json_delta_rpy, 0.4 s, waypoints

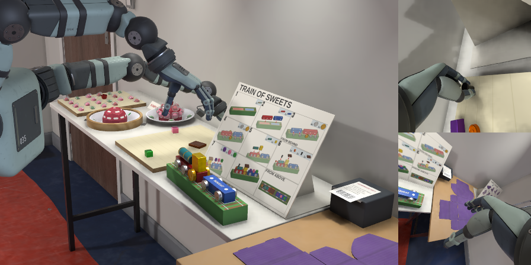R 550 -88 328, 0 0 -100, 100 0 0, 81, tips 13 -10 103, 18 89 104, 3 90 105, -11 90 102. L 608 535 32, -1 0 -100, -99 13 1, 5, tips 13 -25 105, 13 -50 106, 5 -36 62, -8 -34 55. Base. Camera 729 -1238 685, -12 94 -33, 99 13 1

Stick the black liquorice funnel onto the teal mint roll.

{"right": {"position": {"x": -0.2, "y": 0.2, "z": 0.0}, "rotation": {"roll": 0.0, "pitch": -0.1, "yaw": 0.0}}, "left": {"position": {"x": -14.7, "y": 1.4, "z": 44.8}, "grip": 0.00, "thumb": {"thumb_x": 1.0, "thumb_y": -8.7, "thumb_z": -2.5}, "index": {"index_x": 1.1, "index_y": 7.6, "index_z": -3.0}, "middle": {"middle_x": 0.0, "middle_y": -0.1, "middle_z": -4.6}, "ring": {"ring_x": 0.0, "ring_y": 0.0, "ring_z": -3.0}}, "base": {"forward": -0.1, "left": -0.3, "turn_left": -0.1}}
